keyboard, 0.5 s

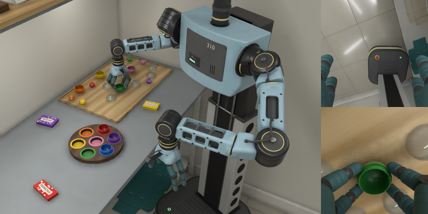R -192 1014 1547, 0 100 0, -85 0 -53, 33, tips 19 -24 131, 19 25 131, -19 25 131, -19 -25 131. L 38 916 857, 0 100 0, -64 0 77, 112, tips 19 66 131, 19 -66 131, -19 -66 131, -19 66 131. Base. Camera 1051, 1 59 80, 100 -2 0

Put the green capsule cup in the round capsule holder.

R> a2 r34 s11 e1 x15
